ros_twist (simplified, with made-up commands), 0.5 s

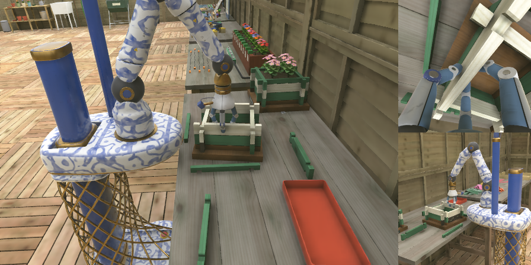R 391 49 130, 0 -1 -100, 16 99 -1, 28, tips 0 -12 148, 22 15 147, -21 16 147. Base. Camera 321 -915 661, -2 87 -49, 100 0 -5

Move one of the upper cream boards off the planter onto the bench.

twist: {linear: {x: 0.000, y: -0.007, z: 0.056}, angular: {x: 0.00, y: 0.00, z: 0.01}}
gripper: {position: 0.013}
thumb: {thumb_x: 0.000, thumb_y: 0.003, thumb_z: -0.003}
index: {index_x: -0.001, index_y: -0.003, index_z: -0.001}
middle: {middle_x: -0.004, middle_y: 0.000, middle_z: -0.001}
cmd_vel: {linear: {x: 0.000, y: 0.000}, angular: {z: 0.000}}
